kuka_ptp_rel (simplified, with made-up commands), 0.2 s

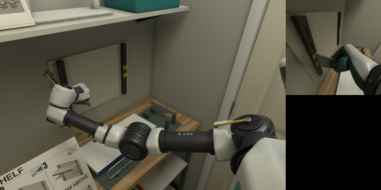R joints 63 7 40 -53 -84 118, 668 -465 327, 51 -40 -76, -45 -88 16, 0, tips 15 38 124, 21 52 126, 4 49 125, -13 47 122, -28 49 109. Torso joints 455. Base. Camera 215 230 830, 16 -83 -53, -98 -22 4

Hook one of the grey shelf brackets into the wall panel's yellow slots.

PTP_REL {A1 1.35, A2 0.14, A3 -2.79, A4 -0.18, A5 1.03, A6 1.05}
